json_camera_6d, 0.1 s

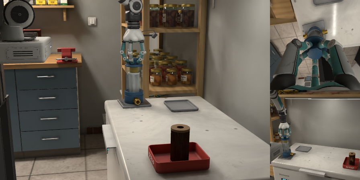R -6 -142 1557, 0 97 24, -79 15 -59, 37, tips 0 -26 146, 25 -8 146, 15 21 146, -16 21 146, -25 -8 146. Base. Camera 445, 0 -97 -23
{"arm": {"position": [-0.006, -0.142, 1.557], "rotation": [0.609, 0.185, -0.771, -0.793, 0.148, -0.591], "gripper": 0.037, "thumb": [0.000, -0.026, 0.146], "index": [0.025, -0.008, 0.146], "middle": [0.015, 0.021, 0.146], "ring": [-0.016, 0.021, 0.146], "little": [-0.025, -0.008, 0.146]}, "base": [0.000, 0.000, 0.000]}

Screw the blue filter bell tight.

{"arm": {"position": [-0.006, -0.142, 1.557], "rotation": [0.634, 0.181, -0.752, -0.774, 0.151, -0.615], "gripper": 0.025, "thumb": [0.000, -0.027, 0.146], "index": [0.025, -0.009, 0.146], "middle": [0.016, 0.021, 0.146], "ring": [-0.015, 0.022, 0.146], "little": [-0.025, -0.007, 0.146]}, "base": [0.000, 0.000, 0.000]}
